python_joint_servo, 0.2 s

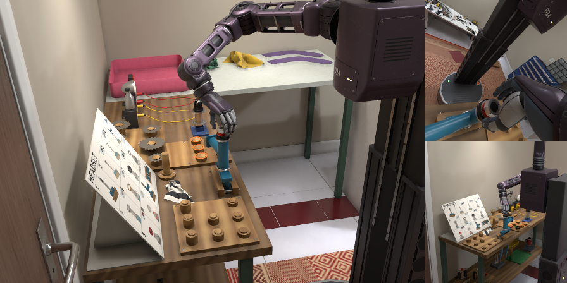R joints 85 56 -110 94 123 -76 -111, 385 -221 1003, 0 0 -100, -74 67 0, 46, tips 12 10 105, 18 68 106, 3 69 106, -11 69 102, -23 71 91. Torso joints 803. Base. Camera 611 913 1557, -15 -88 -46, -98 19 -4
arm.servo_j([1.483, 0.980, -1.922, 1.639, 2.149, -1.323, -1.944])
arm.gripper.move(0.046)
arm.move_thumb(0.012, 0.010, 0.105)
arm.move_index(0.018, 0.068, 0.106)
arm.move_middle(0.003, 0.069, 0.106)
arm.move_ring(-0.011, 0.069, 0.102)
arm.move_little(-0.023, 0.071, 0.091)
torso.move(0.803)
base.move(0.000, 0.000, 0.000)

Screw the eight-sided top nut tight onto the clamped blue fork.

arm.servo_j([1.507, 0.972, -1.953, 1.643, 2.154, -1.317, -1.955])
arm.move_thumb(0.013, 0.010, 0.105)
arm.move_index(0.018, 0.069, 0.106)
arm.move_ring(-0.010, 0.069, 0.102)
arm.move_little(-0.024, 0.070, 0.092)
